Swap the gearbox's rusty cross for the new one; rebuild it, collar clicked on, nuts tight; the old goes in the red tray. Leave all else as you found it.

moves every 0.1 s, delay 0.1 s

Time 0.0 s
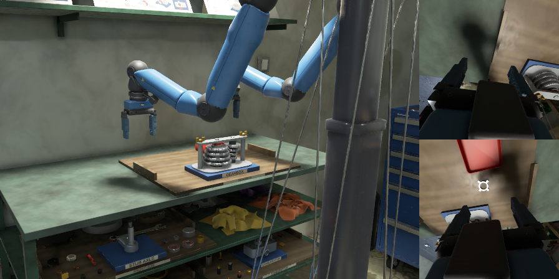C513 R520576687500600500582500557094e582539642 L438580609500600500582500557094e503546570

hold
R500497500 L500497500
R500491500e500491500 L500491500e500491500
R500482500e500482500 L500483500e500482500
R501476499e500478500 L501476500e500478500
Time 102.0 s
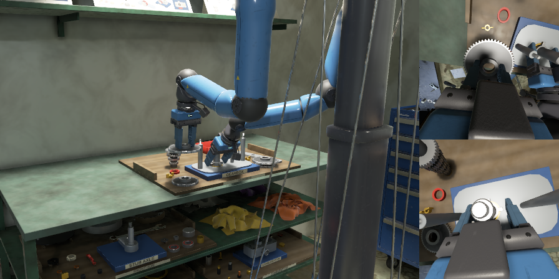C513 R508609630466579551583500555070e603537589 L480585595495599509582499557041e529538525

R501478500
R501465500
R500455500 L501496500
R502452501500500499500 L504488503
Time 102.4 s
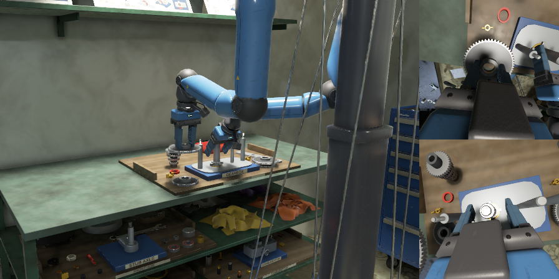C513 R508597630466579551583500555070e605537588 L480585595495599509582499557041e529538525

R506452502499500499500 L509480509
R518459507496500497500 L519479521
R531468513492500494500 L528483532
R540481517490500493500 L533489538
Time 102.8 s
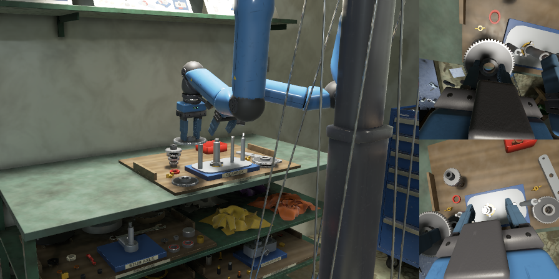C513 R513578632468582547583500556070e609538588 L486578601494599509582500557041e527538527

R544491519489500493486 L535495539
R547501520489500492500 L535499539
R547507519489500491500 L534501537
R545514517489500491500 L528502532
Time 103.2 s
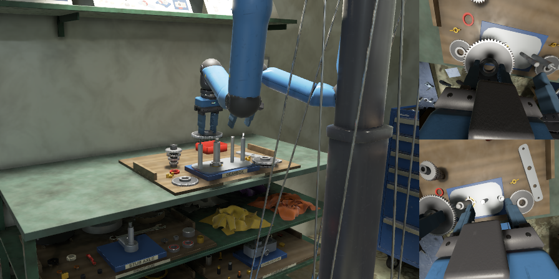C513 R533575640478592532583500556070e615538587 L501578619494599508582500557041e525537537

R543519517489500492500 L521502524
R540526516490500493500 L512500513
R536531514491500493500
R529537510493500494500
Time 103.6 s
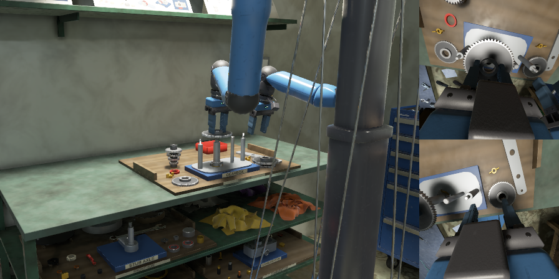C513 R551585648488598516582501557056e618538586 L509579628495599509582499557041e525536545

R522541508495500496500
R514538505497500498500
R507530502499500499500
R502516500
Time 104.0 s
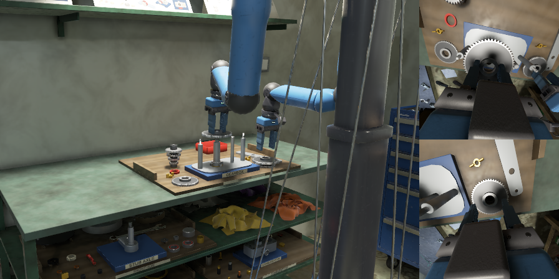C513 R559601651493599509582501557056e617538587 L509579627495599509582499557041e525536545

R501504500
hold
hold
R500508499 L501506500500500501500
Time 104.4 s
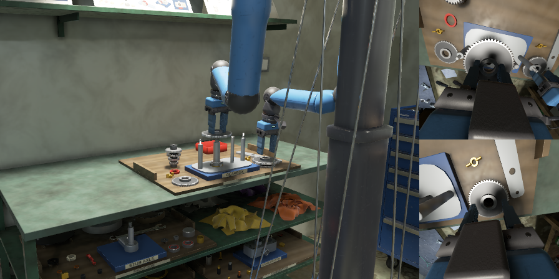C513 R560605651494599509582500557056e617538587 L509579628495599509582499557041e525536545

R499517499500500499500 L501515500
R499516499 L500518499
R500510500500500500460 L500518500
R500505500500500501460 L500522500
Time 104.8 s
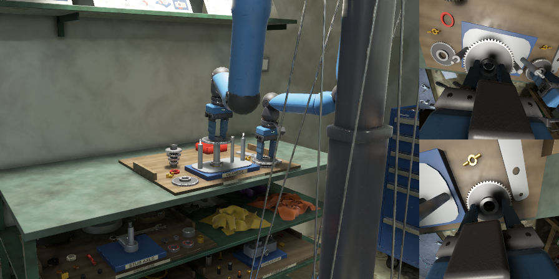C513 R559611651495599508582500557056e616538588 L509586628494599509582500557041e525536544

R500501499500500500460 L500527499
L501530499
R501501500500500500460 L500529500
R501501501500500500490 L500521500
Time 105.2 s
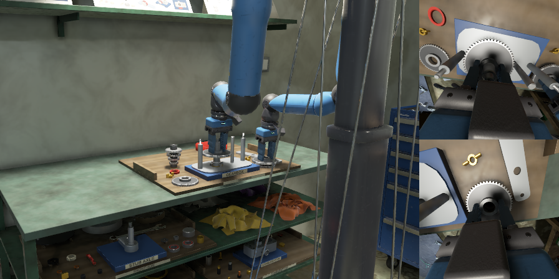C513 R559611651494599508582500557042e616538588 L509600627494599509582500557041e526536544

R501501501500500500490 L500515500500500500514
R501501500500500500490 L501507500
hold
hold
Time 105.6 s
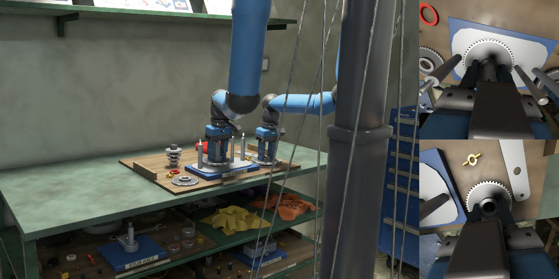C513 R559611651494599508582500557042e616538588 L509605628494599509582500557055e525536545

R501499500
R501490500
R500477500 L500499499
R497460501 L500489499
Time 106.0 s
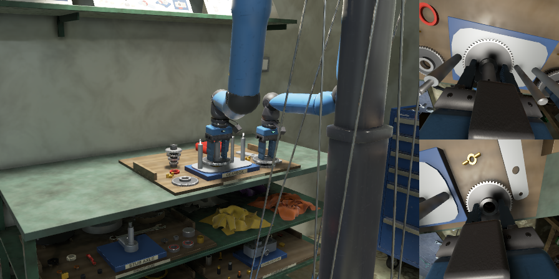C513 R560609651495600508582500557042e616538588 L509605628494599509582500557055e525536544

R496448499 L500476499
R492444496 L500462500
R486447493 L499453498
R477453489 L493452492
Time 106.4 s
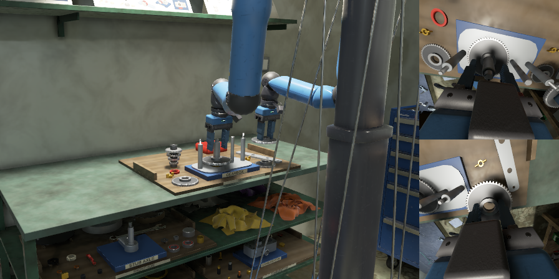C513 R557587650495600508582500557042e616538588 L509592628494599509582500557055e526536544

R467461485 L486459484
R458474481 L477474473
R453486478500500501500 L469490464
R451496477 L467506462
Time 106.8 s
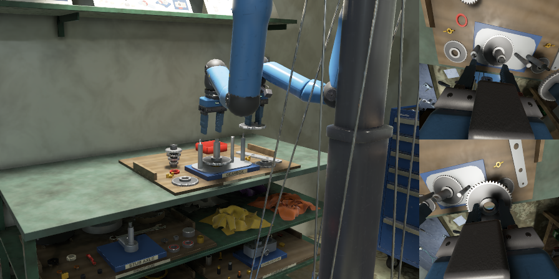C513 R542574643495600508582499557042e609537593 L501577619494599509582500557055e525537540

R451503477 L469519463
R452507477 L473530467
R453509478 L477538472
R459508481 L480543477
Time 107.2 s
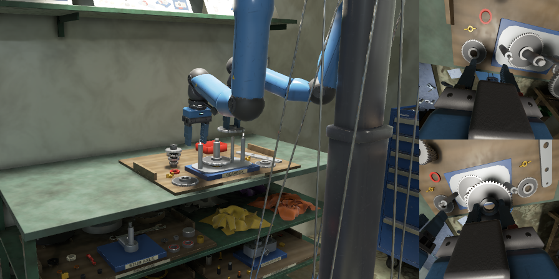C513 R520576633495599509582499557042e597535596 L488587604494599509582500557055e527538529

R468505485 L483544480
R482502491 L487541484
L491533488
L496518494
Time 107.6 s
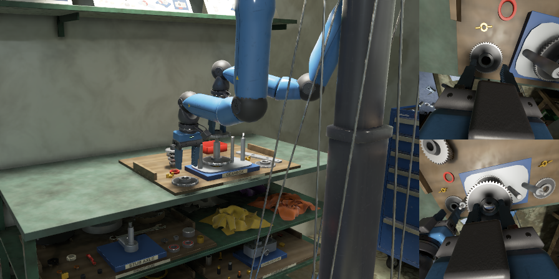C513 R509579628494599509582500557042e587532597 L481604596494599508582500557055e529538525

L500505498
hold
hold
R500506499 L500509500
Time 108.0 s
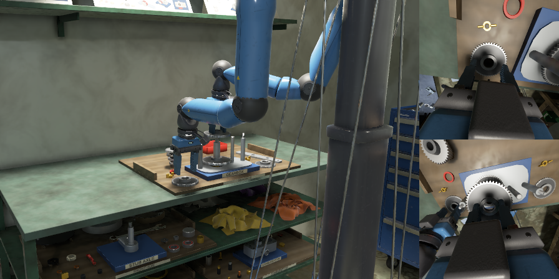C513 R509579628494599508582500557042e587532597 L480609595494599509582500557055e529538525

R499515499 L500517499
R500518499 L500516499
R500517499 L500511500500500500460
R501520499 L501505500500500500460
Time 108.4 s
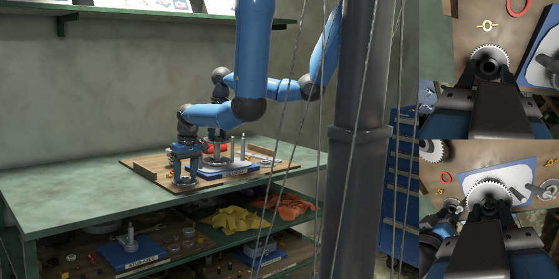C513 R509586627494599508582500557042e588532597 L480615595494599508582500557055e528538526

R501522500 L501501500501500500460
R500523500 L500500499500500500460
R500521500 L500500499500500500490
R500515500 L500500500500500500490
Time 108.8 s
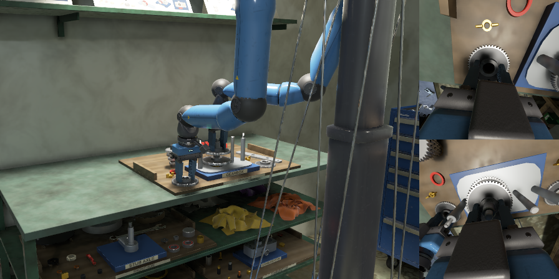C513 R509596627494599508582500557042e588532597 L480616595494599509582500557041e528538526

R500510499501500500514 L500500500500500500490
R500504499
R500500500500500500500
hold
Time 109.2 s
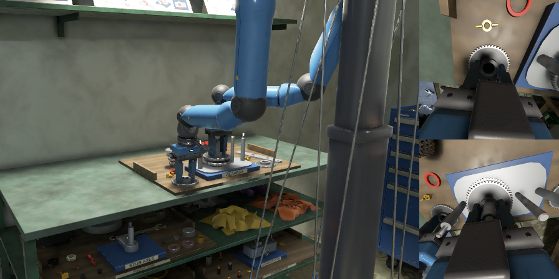C513 R509601627494599509582500557049e587532597 L480616595494599509582500557041e528538526

R501501500
hold
L500499499
L500491499
R501499499 L500479500
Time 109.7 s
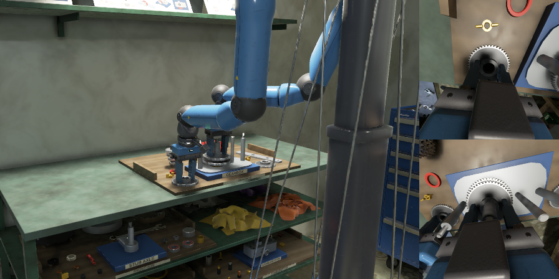C513 R509601627494599509582500557056e587532597 L480616595494599509582500557041e528538526

R501489499 L500465501
R501477500 L501454501
R501463500 L502450503
R503454501 L504451505
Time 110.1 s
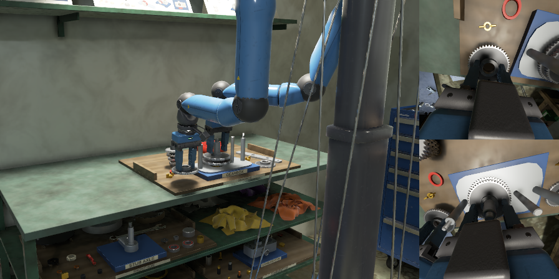C513 R509596627494599509582500557056e588533596 L480602595494599509582500557041e529538524

R514455507 L508453510
R527463513 L513457516
R538477517 L520465525
R545491521 L527475531
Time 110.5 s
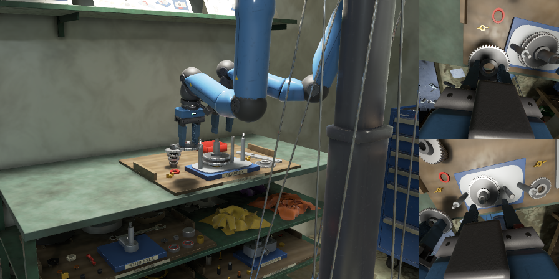C513 R513579629494599509582500557056e592534596 L483584598494599509582500557041e528538526

R548503522 L530486535
R547510522 L532495537
R545517521 L532502536
R542523519 L530505535
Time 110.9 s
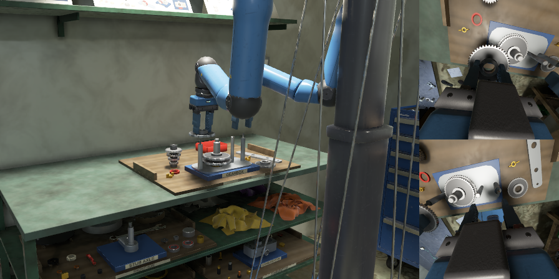C513 R535577640494599509582500557056e605537594 L497576614494599508582500557041e525537535

R538529517 L525506529
R535535516 L519505522
R529541513 L511502512
R523543510
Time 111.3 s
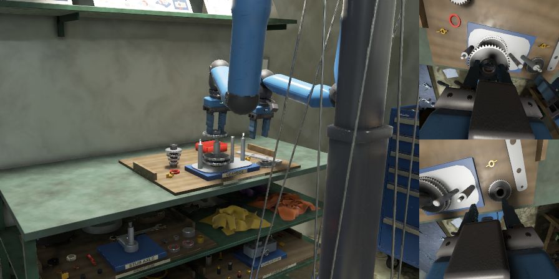C513 R551588647494599508582500557056e615538589 L507578626494599508582500557041e525536544

R514540505 L500498500
R506533502
R502519501
hold
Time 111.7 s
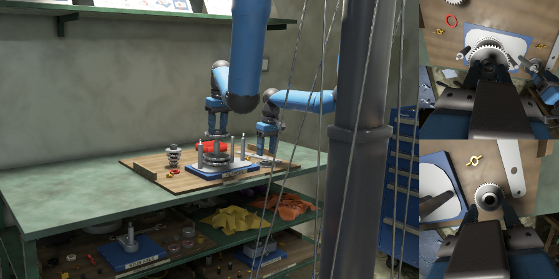C513 R559608651494599508582500557056e616538587 L509579628494599509582500557041e525536545

hold
hold
R501509500 L500507500
R500517500 L500515500
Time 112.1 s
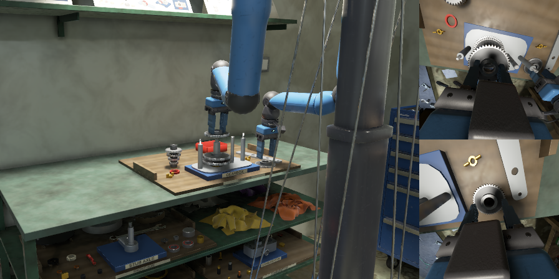C513 R560609651494599509582500557056e616538588 L509579628494599509582500557041e525536545

R500516500 L501518499
R500511500500500500460 L501518500
R500505500500500500460 L500517500
R500501500500500500460 L500516500
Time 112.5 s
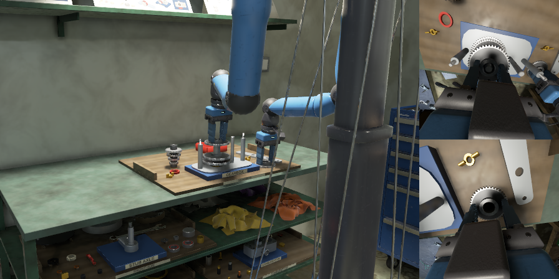C513 R560616651494599509582500557056e615538589 L509588628494599509582500557041e525536544

L500515500
R501501499500500500460 L500513500
R501501500500500500490 L500510500
R501501500500500500490 L500508500500500500514
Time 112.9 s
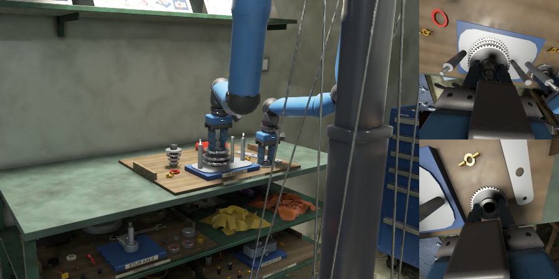C513 R559616651494599508582500557042e615538589 L509595628494599509582500557041e525536544

R501501500500500500490
hold
hold
hold
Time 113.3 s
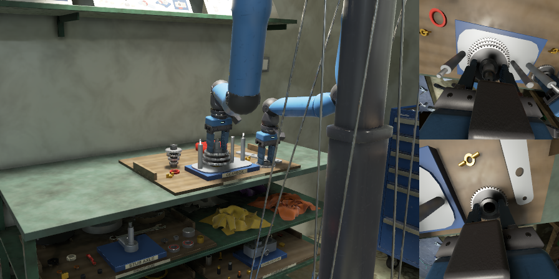C513 R559616651494599508582500557042e615538589 L509597628494599509582500557055e525536544

hold
R501499499
R501491499
R500479500
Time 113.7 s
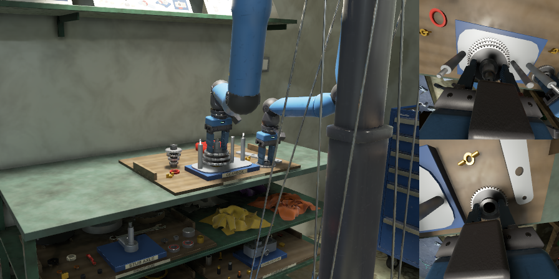C513 R560616651494599508582500557042e615538589 L509597628494599509582500557055e525536544

R499465501
R498454500 L500499499
R496450499 L500488500
R493452497 L498475501
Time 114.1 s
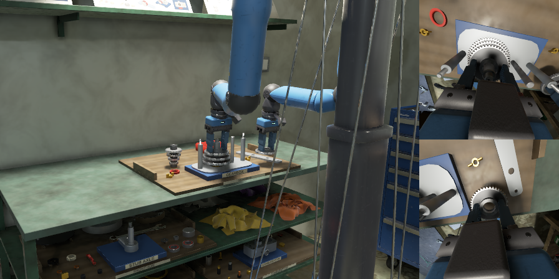C513 R560602651494599508582500557042e617538587 L509597628494599509582500557055e525536544

R486454494 L490464503
R478457490 L480460506501500501500
R469465486 L467472511503500502500
R463474483 L457490514504500503490
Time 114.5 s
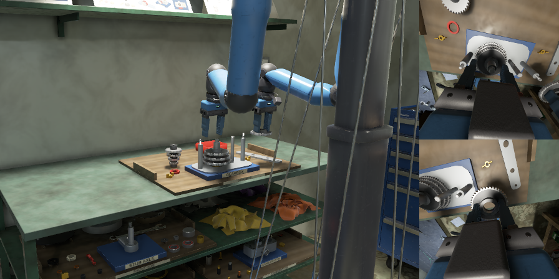C513 R552580648494599509582500557042e614538589 L502581630493599511582500557055e524535546

R458482481 L452504516504500503500
R455490480 L452513516504500503500
R455497479 L453518515504500503500
R456501479 L455518514504500503500
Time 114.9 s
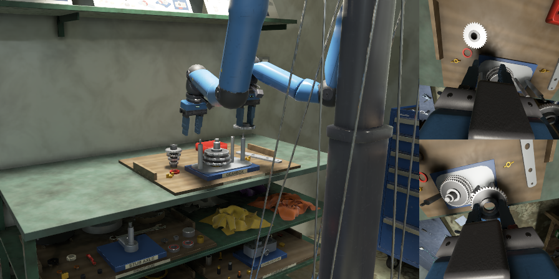C513 R536574640495599509582499557042e605537594 L484582636490598516582500557045e518533553

R456505479 L462514513504500503500
R458508480 L470510510503500503500
R464508483 L484505505
R473507486 L495502501
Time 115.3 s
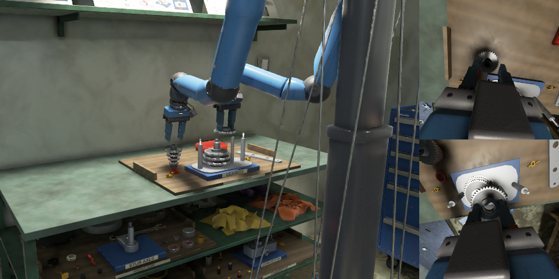C513 R515577630495600509582499557042e592534597 L466589642486597521582500557045e511530559

R485503492
L502499500
hold
hold
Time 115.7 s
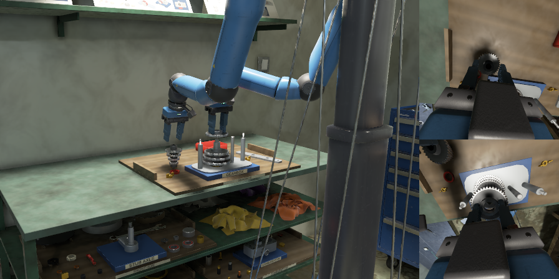C513 R509579628494599508582500557042e587532597 L465590642485597521582500557045e511529559

hold
hold
hold
R500499499
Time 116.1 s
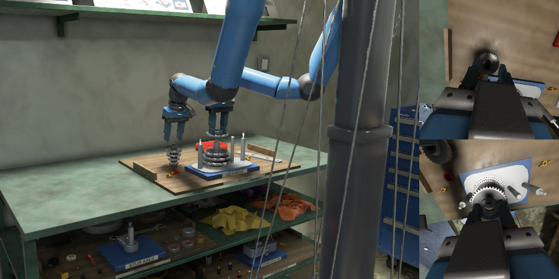C513 R509579628494599508582500557042e587532597 L465590642485597521582500557045e511529559

hold
R500499500
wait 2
R500507499 L500511500
R500515499 L499521500501500500500
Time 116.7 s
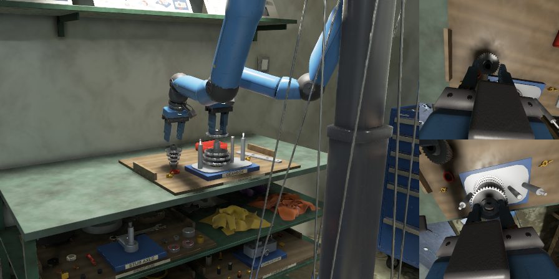C513 R509579628494599508582500557042e587532597 L465590642485597521582500557045e511529559

R500518500 L499519500
R500517500 L500513500500500500460
R501515500 L501506500500500500460
R500514500501500501500 L501501500500500500460
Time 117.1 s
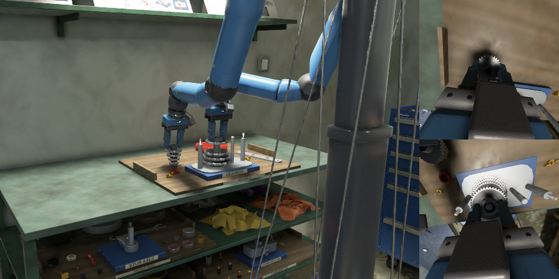C513 R509587628495600508582500557042e588532597 L465598642485597521582500557045e510529560

R500510500 L501500499500500500460
R500507500500500500514
R500504500
hold
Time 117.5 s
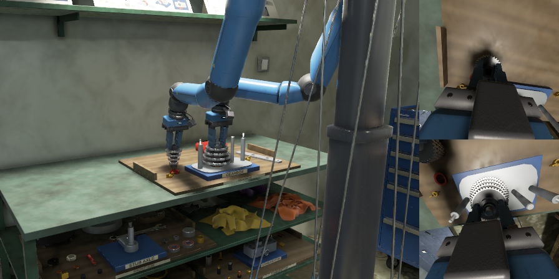C513 R509592628494599509582500557042e588532597 L465598643485597521582500557027e510529560

hold
L500500500
R501501499
R501499499
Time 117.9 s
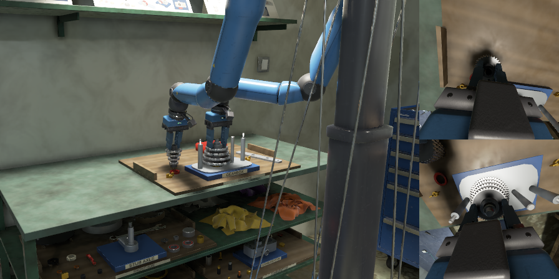C513 R509592628494599509582500557055e588532597 L465598642485597522582500557027e510529560

R501490500
R502479501 L501498500
R508471508500499500500 L504489499
R515468517499498500500 L510478499
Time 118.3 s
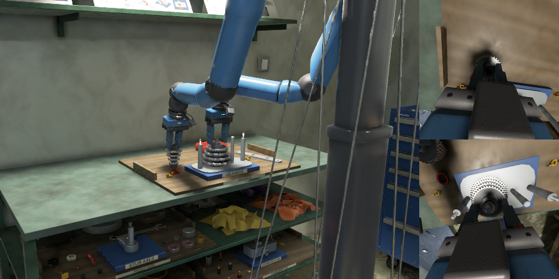C513 R509588628494599509582500557056e588533596 L465598643485597521582500557027e510529560

R525476527499496499500 L522467501
R533488535499495498496 L534461500
R536497538498496498500 L541462499
R535503538498496499500 L543466499
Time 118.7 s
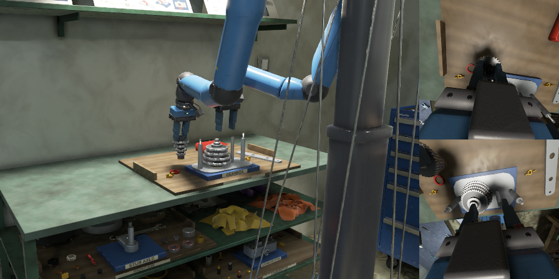C513 R519578639495600507579500561056e592534599 L474586642486597521582500557027e515531556

R534510538499495499500 L544470499
R533515537499495498500 L544472498
R531520535499496498500 L546472498
R530525533499496498500 L547474498
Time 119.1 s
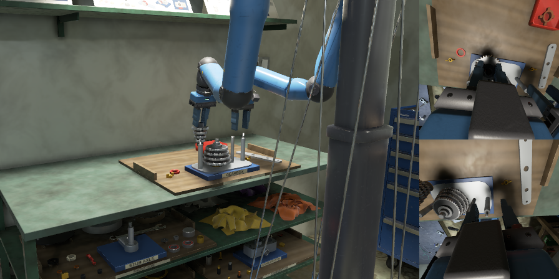C513 R534582657496600503574501567052e597534603 L494573641485597521582500557027e522533553

R529529531500496498500 L548475499
R527532529500497499500 L547477499
R524536527500497499500 L541483499
R522538525500497499500 L532489499
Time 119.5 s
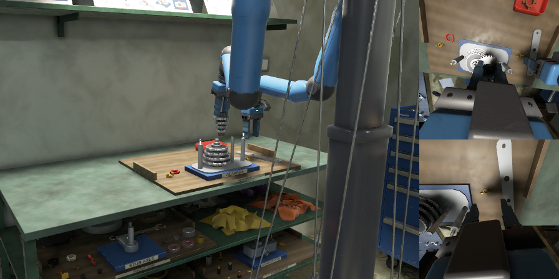C513 R547595671498600501570501571052e599533608 L515563640485597521582500557027e527534553

R518535520500498499500 L518494500
R513529515500498499500
R506516508
R502504501
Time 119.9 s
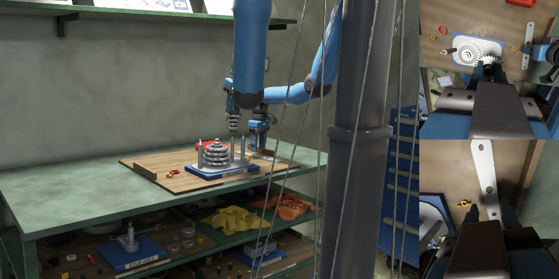C513 R555610680499600499568501574052e598531616 L524561640485597521582500557027e530534553

R500500499
hold
L501497499
R500499500
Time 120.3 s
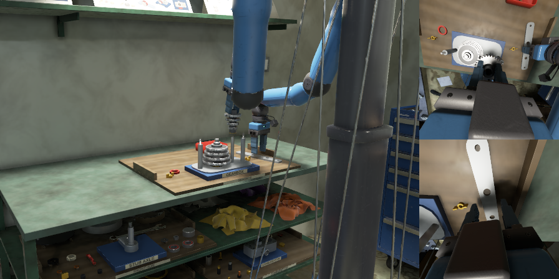C513 R556612681500600500567500574052e598531616 L523561640485597521582500557027e529534553

R500499500
R500499500
R500499500
hold
